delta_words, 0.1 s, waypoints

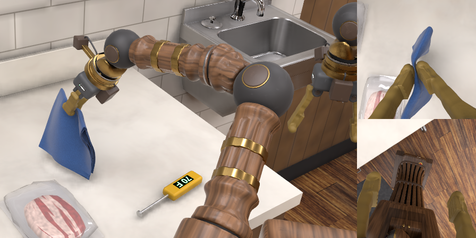R 337 569 914, 0 100 0, 100 0 -10, 100. L -142 660 1052, -47 83 30, 54 0 84, 3. Camera 1706, 6 53 84, 99 -12 0

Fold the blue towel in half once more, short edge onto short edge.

R right 1 tipaway 0 L left 6 up 1 near 15 tipaway 0 open 1
